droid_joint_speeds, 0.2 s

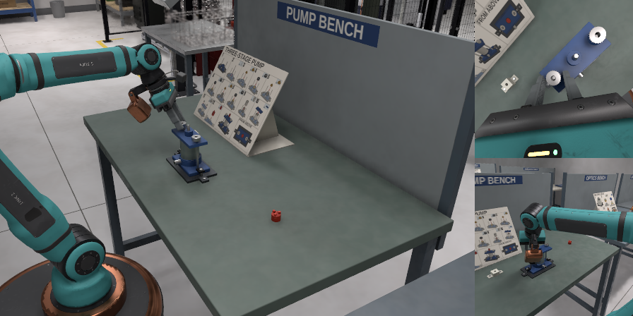R joints -10 -28 124 -20 68 -127, 440 -5 134, 34 -27 -90, -61 -79 0, 36. Camera -152 -1163 694, 51 72 -47, 82 -57 0

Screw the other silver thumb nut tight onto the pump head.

[0.26, 0.09, -0.12, 0.51, 0.16, -0.81, 0.68]
